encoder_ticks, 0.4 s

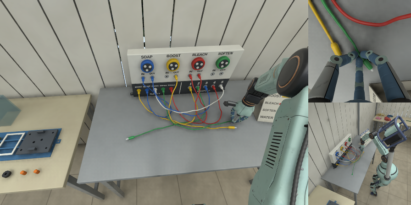R joints 33 41 91 6 41 14, 448 -301 17, 1 -1 -100, 63 -78 1, 7, tips 0 -12 148, 10 5 148, -10 4 148. Torso joints 278. Base. Head -6 49. Camera 50 203 676, 66 -7 -75, -10 -99 0
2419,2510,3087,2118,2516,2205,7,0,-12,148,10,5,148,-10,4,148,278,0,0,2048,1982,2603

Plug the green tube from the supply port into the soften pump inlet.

2421,2499,3087,2116,2527,2207,4,0,6,139,-11,-6,134,10,-6,135,278,0,0,2048,1981,2603
